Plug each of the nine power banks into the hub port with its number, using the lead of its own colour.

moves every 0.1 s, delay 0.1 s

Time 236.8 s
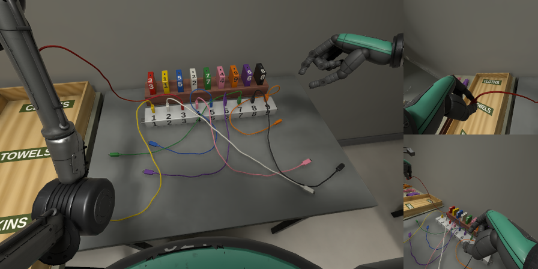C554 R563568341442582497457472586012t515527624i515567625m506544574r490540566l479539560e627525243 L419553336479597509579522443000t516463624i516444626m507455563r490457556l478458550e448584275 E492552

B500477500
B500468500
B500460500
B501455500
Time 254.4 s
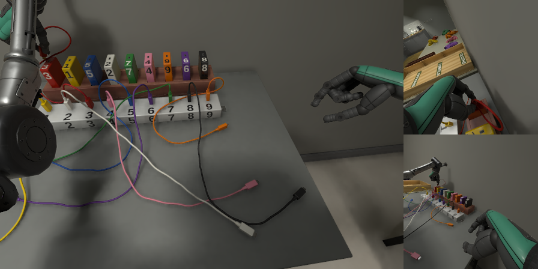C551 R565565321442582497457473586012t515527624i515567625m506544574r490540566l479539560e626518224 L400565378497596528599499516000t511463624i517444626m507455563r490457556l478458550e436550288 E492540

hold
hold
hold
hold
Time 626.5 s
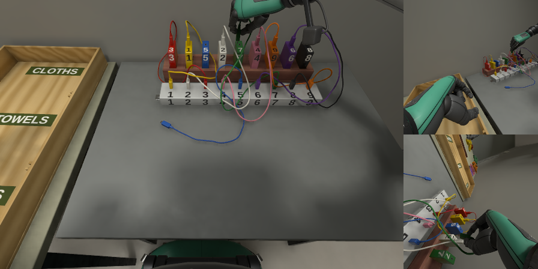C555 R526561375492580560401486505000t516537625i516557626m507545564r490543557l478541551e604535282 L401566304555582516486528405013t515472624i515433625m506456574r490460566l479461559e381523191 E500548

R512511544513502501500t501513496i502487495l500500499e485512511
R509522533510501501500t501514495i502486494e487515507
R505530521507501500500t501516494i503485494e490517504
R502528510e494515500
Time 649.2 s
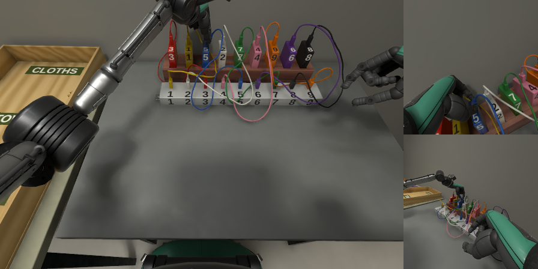C555 R577566321442581505469472591012t515527625i515567626m507543574r490540566l479539560e626524215 L509578394529593521493524403003t515466625i516442625m506455563r489457556l478458551e442563295 E500548

L496501498499499500500t501492498
L495501500497499500500m500500502
L494500502494499500500t502491497i501509497m500500501
L493500504492498500500t501490497i501511497
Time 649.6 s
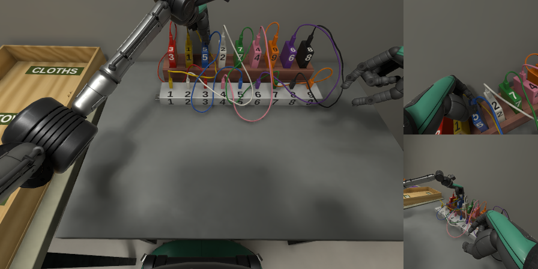C555 R577566321442581505469472591012t515527625i515567626m507543574r490540566l479539560e626524215 L508578393528594520494523403003t515465625i516441626m506455564r490458557l478458552e441563295 E500548

L493501504490498500500t501488496i501512496m500500499r500499499
L494501504491499500500t501487496i502514495
L497503503494499500500t501486496i502515495m500500499
L500504502t502485495l500500499
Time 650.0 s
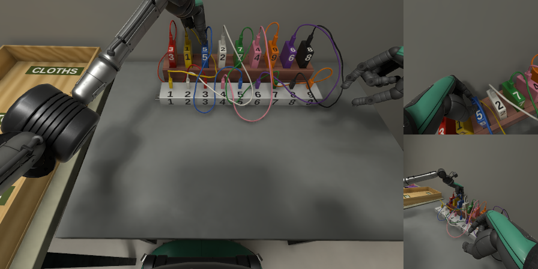C555 R577566321442581505469472591012t515527625i515567626m507543574r490540566l479539560e626524215 L506578394528596508496510401002t515465624i516442626m506455564r490457556l478458551e444557297 E500548

L501504501
L501504501
hold
hold
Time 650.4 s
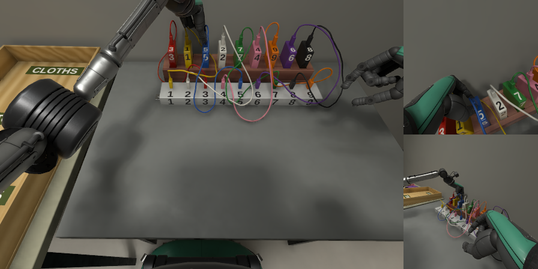C555 R577566321442581505469472591012t515527625i515567626m507543574r490540566l479539560e626524216 L506578395528596508496509400002t515465624i516442626m506455563r490457556l478459550e445557298 E500548

hold
hold
hold
hold
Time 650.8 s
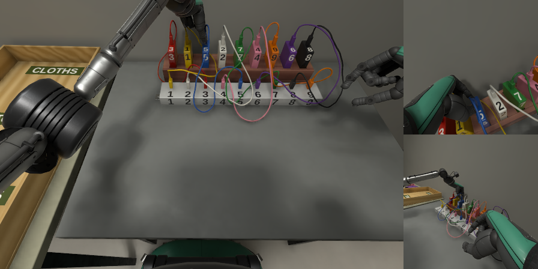C555 R577566321442581505469472591012t515527625i515567626m507543574r490540566l479539560e626524215 L506578395528596508496509400002t515465624i516442626m506455563r490457556l478459550e445557298 E500548

hold
hold
hold
hold
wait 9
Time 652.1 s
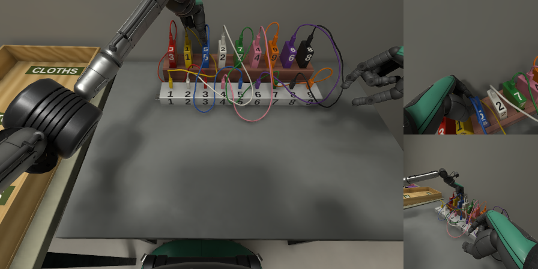C555 R577566321442581505469472591012t515527625i515567626m507543574r490540566l479539560e626524215 L506578395528596508496509400002t515465624i516442626m506455563r490457556l478459550e445557298 E500548

hold
L500504501500501500500
L500504502500503500500
L499504503499504500500
L500504503499504500500
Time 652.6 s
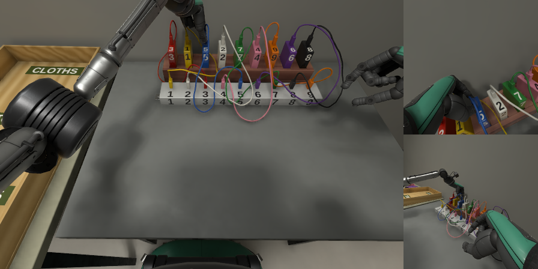C555 R577566321442581505469472591012t515527625i515567626m507543574r490540566l479539560e626524216 L506578395528596507494509401002t515465624i516442626m506455563r490457556l478459550e445557298 E500548

L501504501500500500500
L501504500500496500500
L501504500500498500500
L501505500499502500500
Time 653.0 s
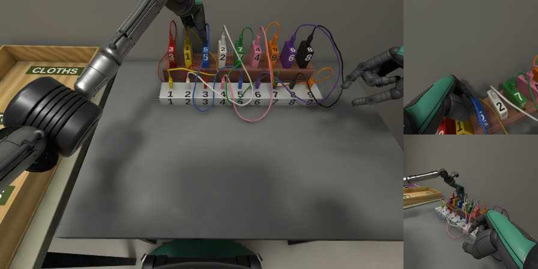C555 R577566321442581505469472591012t515527625i515567626m507543574r490540566l479539560e626524216 L506578396528596507495509401002t515465624i516442626m506455563r490457556l478459550e446556298 E500548

L500505501
hold
hold
hold
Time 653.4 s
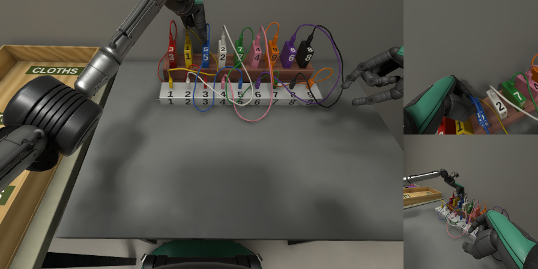C555 R577566321442581505469472591012t515527625i515567626m507543574r490540566l479539560e626524216 L506578396528596506493509401002t515465624i516442626m506455563r490457556l478459550e446556298 E500548

hold
hold
hold
hold
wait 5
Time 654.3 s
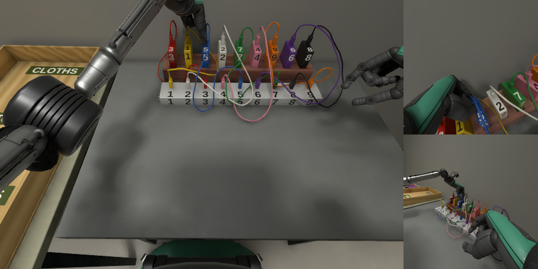C555 R577566321442581505469472591012t515527625i515567626m507543574r490540566l479539560e626524216 L506578396528596506493509401002t515465624i516441626m506455563r490457556l478459550e446556298 E500548

hold
L500506500499499500500t502481493i504520492
L501507500498498500500t502480492i504521491
L501508500497497500500
L501508500497497500500t502480493i501521491
hold
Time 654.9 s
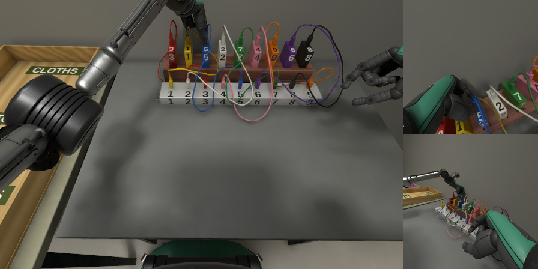C555 R577566321442581505469472591012t515527625i515567626m507543574r490540566l479539560e626524216 L506579396528596505495507400001t515464624i519442626m506455563r490457556l478459550e447555298 E500548

L500508501
L500508501
hold
Lt501481493i497519492
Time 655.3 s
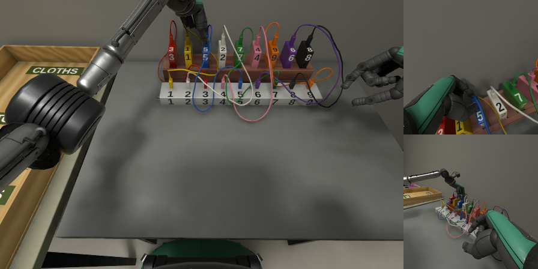C555 R577566321442581505469472591012t515527625i515567626m507543574r490540566l479539560e626525216 L506579396528596505497506400001t516465624i522443626m506455563r490457556l478459550e447555299 E500548

L501506501t501482494i497518493
L501505501499500501500t502483494i499517493
L501505500498499504500t502484495i502516494
L502504500498499507500t502485495
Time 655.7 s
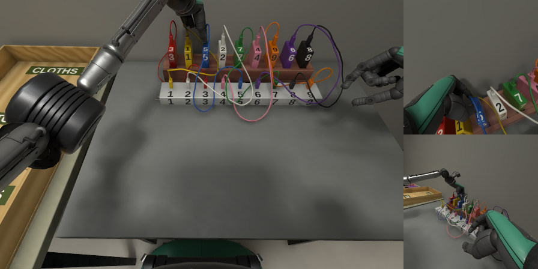C555 R577566321442581505469472591012t515527625i515567626m507543574r490540566l479539560e626524216 L506579396527596504497505400001t514465624i517442626m506455563r490457556l478459550e448554299 E500548

L502504501498498509500i502515494
L502504501498498509500t502485495
L503504501499498509500e510486503
L502504501499498509500i502514495e509486503
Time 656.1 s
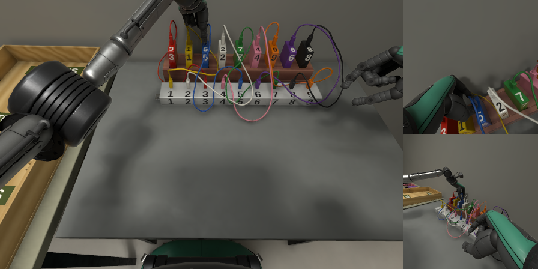C555 R577566321442581505469472591012t515527625i515567626m507543574r490540566l479539560e626524216 L507579396517598503499503400002t514465624i516442625m506455563r490457556l478459550e452551300 E500548

L501504501499498506500
hold
L499504501
hold
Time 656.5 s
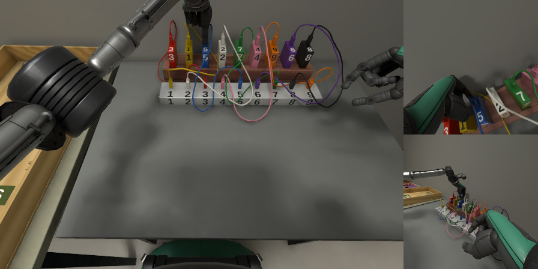C555 R577566321442581505469472591012t515527625i515567626m507543574r490540566l479539560e626524216 L507579396509600503501503400002t514465624i516442625m506455563r490457556l478459550e454546300 E500548

hold
L499504500500499500500
L498504499500497500500e496501500
L498504499500496500500e495499501
L497504499e496499501
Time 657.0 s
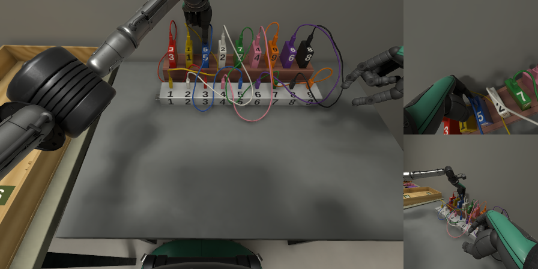C555 R577566321442581505469472591012t515527625i515567626m507543574r490540566l479539560e626524215 L507579396509600503503503400002t514465624i516442625m506455563r490457556l478459550e454546300 E500548

Le498501501
L499505500499501500500
hold
hold
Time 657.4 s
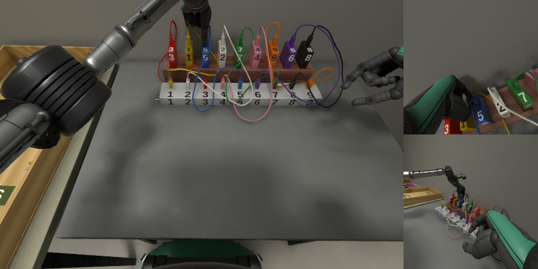C555 R577566321442581505469472591012t515527625i515567626m507543574r490540566l479539560e626525216 L506579396509600503505503400002t514465624i516442625m506455563r490457556l478459550e452546301 E500548

hold
L500505500t503476491i504523490l501500501
Lt504468486i506531485
L501507500t505468485i506531483
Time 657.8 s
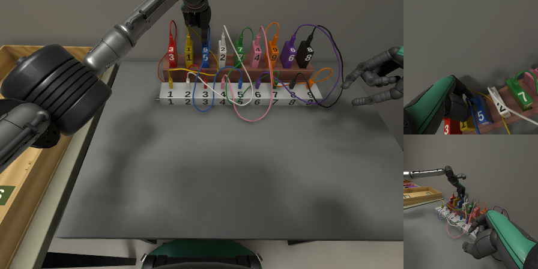C555 R577566321442581505469472591012t515527625i515567626m507543574r490540566l479539560e626524216 L506579396509600503505503400001t514465624i517442626m506455563r490457556l478459551e452546301 E500548

L501508500i505532483
L500510499
L500512499
L500514500
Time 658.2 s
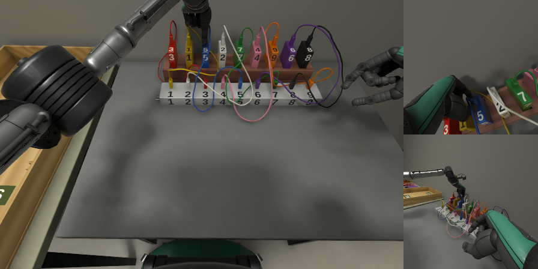C555 R577566321442581505469472591012t515527625i515567626m507543574r490540566l479539560e626525216 L506579396509599504505503400001t514464624i517442625m506455563r490457556l478459551e453546301 E500548

L500514500499501501500
hold
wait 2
L500508500t505472488i505528486
L500504500t503486495i502514494m500501504r500501502l500501501
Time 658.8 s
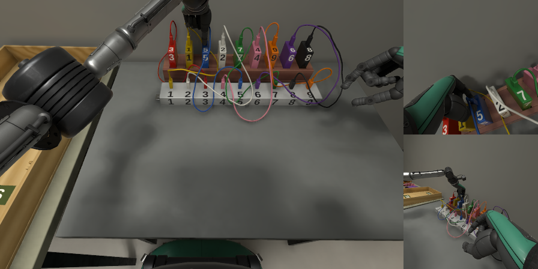C555 R577566321442581505469472591012t515527625i515567626m507543574r490540566l479539560e626525216 L506580396509600504504503400001t514464624i517442625m506455563r490457556l478459551e453547301 E500548

L500502500t501502500i499498499m500503507r500501505l501502506
L500499500t501508500i499492500m500501506r500502505l501502507
L499491499t501509500i498491500r500501504l500501506
L499480499t501508500i499492500m500500502l500500504
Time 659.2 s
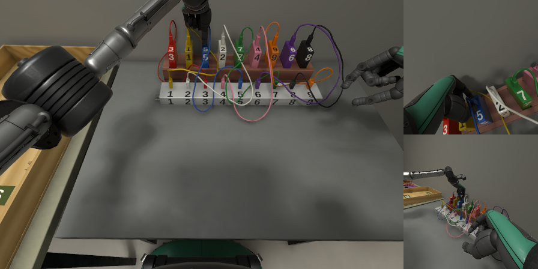C555 R577566321442581505469472591012t515527625i515567626m507543574r490540566l479539560e626524215 L506580395509600503504502400004t514467624i516439625m507457569r490458561l479461556e453546300 E500548

L498465499t500503500i499497500m500500502r500500502
L497455497t500500501i500501500m500500502r500500502
L494452486501501499500m500500502r500500502
L490459474501502497500t500499500m500500502e468503501
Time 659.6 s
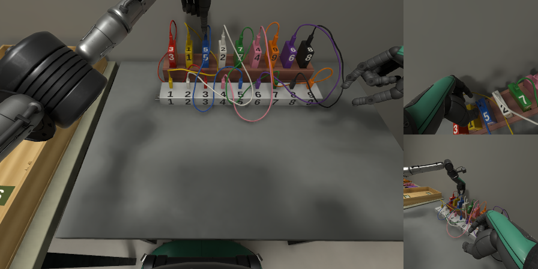C555 R577566321442581505469472591012t515527625i515567626m507543574r490540566l479539560e626524215 L505565394509600503504503400014t515474624i515433625m507457572r490459564l479461560e450541302 E500548

L485478460501503496500m500500502r500501501
L483494451501504496500r500501501
L481504446501505495500
L479506446501506495500
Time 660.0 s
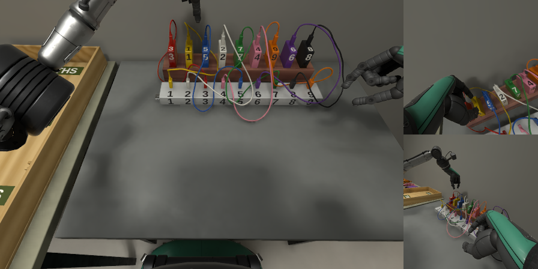C556 R577566321442581505469472591012t515527625i515567626m507543574r490540566l479539560e626524215 L500556380514599505500505400013t515473624i515434625m507457574r490459565l479461560e436548300 E500548

L475507449501506494500
L470507452501506494500
L463507457501507493500e450520463
L458507461502508493500
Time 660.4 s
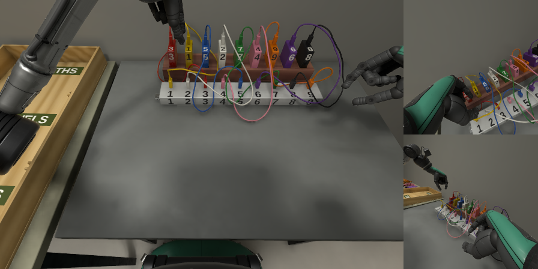C555 R577566321442581505469472591012t515527625i515567626m507543574r490540566l479539560e626524215 L488559357524597507492509401013t515473624i515434625m507457574r490460565l479461560e412563286 E500548

L453506466502508493500
L451507470502508492500
L450506473502508492500
L450506474502509492500
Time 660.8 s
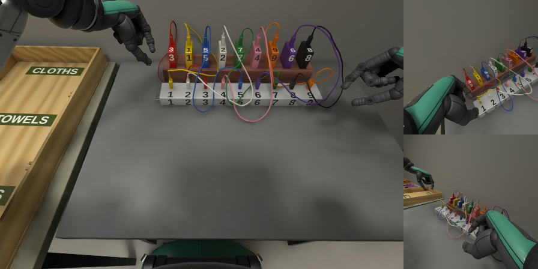C555 R577566321442581505469472591012t515527625i515567626m507543574r490540566l479539560e626525215 L469562345535593507483514403013t515473624i515434625m507457574r490460566l479461560e391566265 E500548

L450505475502509492500
L450505475502508492500e475493440
L451504475502508493500e490505447
L451505475502509493500
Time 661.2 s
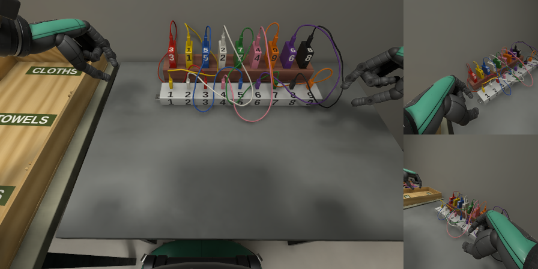C555 R577566321442581505469472591012t515527625i515567626m507543574r490540566l479539560e626525215 L448564335546588506474520405013t515473624i515434625m507457574r490460566l479461560e381564241 E500548

L450505476502508492500
L452506477502507492500
L462504482502506494500
L475503489501504496500
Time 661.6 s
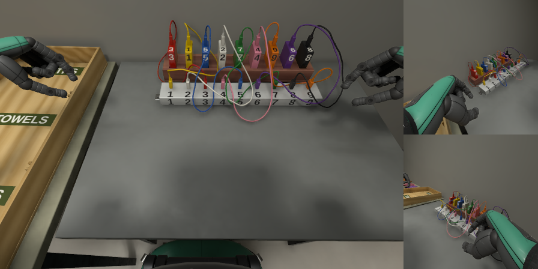C555 R577566321442581505469472591012t515527625i515567626m507543574r490540566l479539560e626524215 L430565327555583505468526409013t515473624i515434625m507457574r490460566l479461560e384572230 E500548

R500500500 L487502495
L496501498499501500500
hold
L500500500
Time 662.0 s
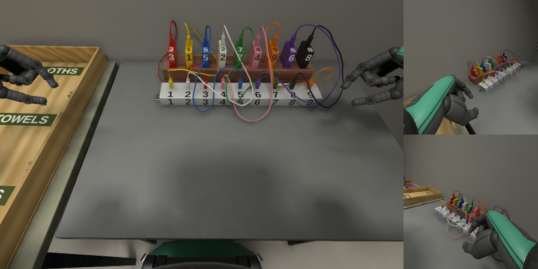C555 R577566321442581505469472591012t515527625i515567626m507543574r490540566l479539560e626524215 L423566324558582503465528410013t515473624i515434625m507457574r490460566l479461560e386574228 E500548

hold
hold
hold
hold
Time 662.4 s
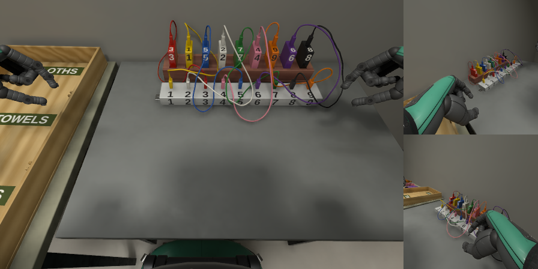C555 R577566321442581505469472591012t515527625i515567626m507543574r490540566l479539560e626524215 L423566324558582503465528410013t515473624i515434625m507457574r490460566l479461560e386574228 E500548

hold
hold
hold
hold
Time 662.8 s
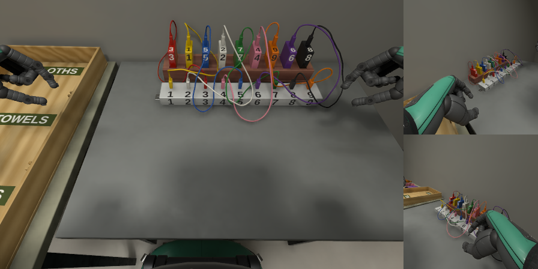C555 R577566321442581505469472591012t515527625i515567626m507543574r490540566l479539560e626524215 L423566324558582503465528410013t515473624i515434625m507457574r490460566l479461560e386574228 E500548

hold
hold
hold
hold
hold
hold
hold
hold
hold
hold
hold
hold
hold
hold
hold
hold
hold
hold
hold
L500500500
done
